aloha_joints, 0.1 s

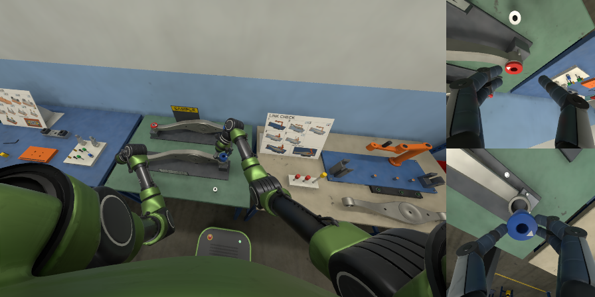R joints -25 31 64 39 -105 80, 557 69 173, 1 -1 -100, 67 -75 1, 43, tips 0 -29 144, 12 31 146, -12 31 146. L joints 35 4 99 -47 -73 -84, 459 596 190, 36 35 -86, -50 86 14, 60, tips 0 39 146, 12 -38 147, -12 -38 147. Torso joints 813. Base. Camera 104 11 956, 54 7 -84, 13 -99 0
[0.617, 0.071, 1.729, -0.812, -1.269, -1.470, 0.48, 0.000, 0.039, 0.146, 0.012, -0.038, 0.147, -0.012, -0.038, 0.147, -0.430, 0.547, 1.118, 0.674, -1.832, 1.396, 0.34, 0.000, -0.029, 0.144, 0.012, 0.031, 0.146, -0.012, 0.031, 0.146, 0.813, 0.000, 0.000, 0.000]

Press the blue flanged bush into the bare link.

[0.619, 0.047, 1.680, -0.817, -1.277, -1.396, 0.39, 0.000, 0.034, 0.146, 0.012, -0.034, 0.147, -0.012, -0.034, 0.147, -0.439, 0.594, 1.027, 0.667, -1.798, 1.369, 0.22, 0.000, -0.015, 0.141, 0.012, 0.018, 0.143, -0.012, 0.017, 0.144, 0.813, 0.000, 0.000, 0.000]
